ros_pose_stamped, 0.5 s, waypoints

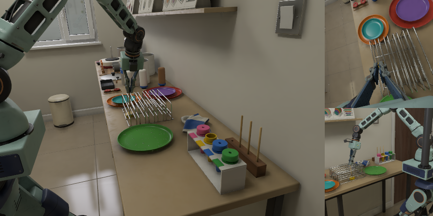R 443 413 146, -9 37 -93, 99 -1 -10, 5. Base. Camera 284 -669 466, 26 89 -37, 95 -30 -5
pose: {position: {x: 0.4428, y: 0.4134, z: 0.1458}, orientation: {x: -0.704, y: -0.683, z: -0.098, w: 0.167}}
gripper: {position: 0.0047}
base: {forward: 0.0000, left: 0.0000, turn_left: 0.000}

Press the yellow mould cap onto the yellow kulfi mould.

pose: {position: {x: 0.4507, y: 0.4133, z: 0.1503}, orientation: {x: -0.709, y: -0.672, z: -0.063, w: 0.205}}
gripper: {position: 0.0000}
base: {forward: -0.0001, left: -0.0002, turn_left: 0.000}
